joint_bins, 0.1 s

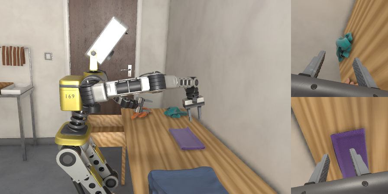R joints 103 10 -109 55 -78 75 -48, 610 -78 962, 21 0 -98, -98 -3 -21, 45. L joints -10 73 -32 132 -35 -72 14, 418 374 895, 91 37 -20, -18 -8 -98, 62. Torso joints 377. Base. Camera 167 -1209 1363, 13 96 -24, 99 -12 5

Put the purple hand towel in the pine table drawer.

128 129 127 131 127 127 131 143 143 119 127 123 144 132 110 143 128 128 128 128
